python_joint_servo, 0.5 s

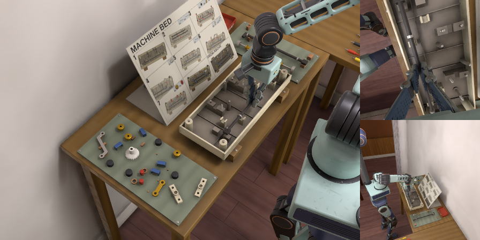R joints 101 58 78 136 -74 59 132, 294 -199 93, 1 0 -100, 97 -25 1, 8. Torso joints 441. Base. Camera 160 663 1093, 25 -56 -79, -92 -40 -1
arm.servo_j([1.760, 1.008, 1.355, 2.378, -1.298, 1.028, 2.302])
arm.gripper.move(0.008)
torso.move(0.441)
base.move(0.000, 0.000, 0.000)

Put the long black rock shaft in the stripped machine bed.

arm.servo_j([1.731, 1.011, 1.311, 2.376, -1.334, 1.020, 2.324])
arm.gripper.move(0.000)
